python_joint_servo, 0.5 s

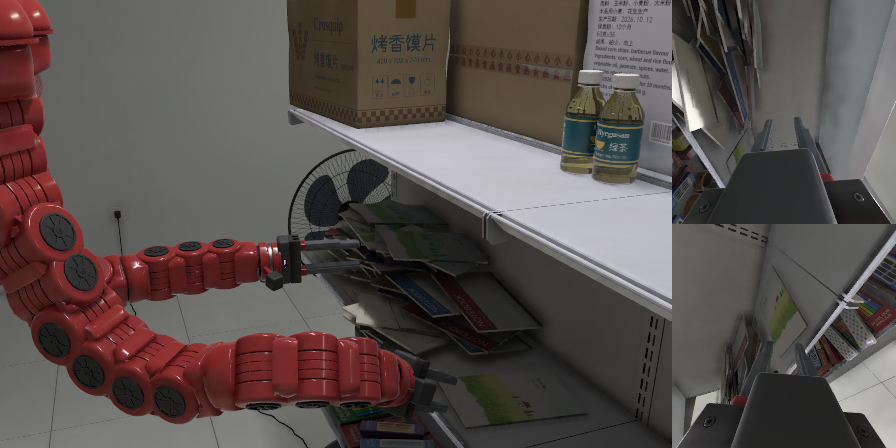R joints 38 10 -1 20 50 -27 28, 697 -322 1015, 76 38 -52, -46 -25 -85, 32. L joints -2 -2 -31 26 27 -6 2, 664 -19 1133, 99 -16 1, 0 0 100, 30. Torso joints 843. Camera 268 -1079 1564, 31 90 -31, 95 -33 -1
right.servo_j([0.670, 0.169, -0.015, 0.347, 0.876, -0.463, 0.496])
right.gripper.move(0.032)
left.servo_j([-0.036, -0.032, -0.534, 0.452, 0.478, -0.110, 0.041])
left.gripper.move(0.030)
torso.move(0.843)

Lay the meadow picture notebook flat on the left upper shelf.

right.servo_j([0.698, 0.167, -0.010, 0.360, 0.908, -0.483, 0.512])
left.servo_j([-0.034, -0.033, -0.536, 0.452, 0.475, -0.111, 0.040])
